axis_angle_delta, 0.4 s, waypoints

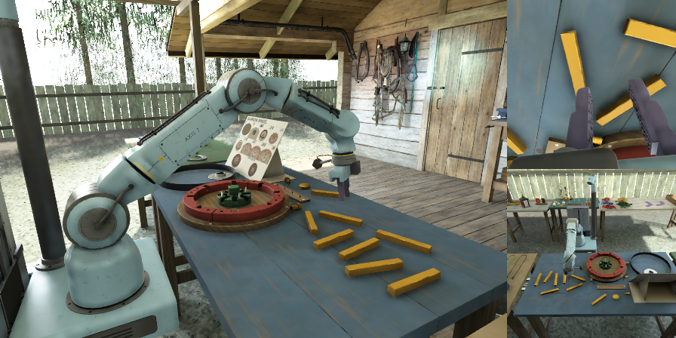R 713 -14 107, 6 -10 -99, -86 -52 0, 33. Base. Camera 96 -670 413, 42 87 -25, 90 -44 -3

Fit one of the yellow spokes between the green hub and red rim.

position: 5.0 -9.1 -1.9; rotation: -0.09 -0.07 -0.99 13.2
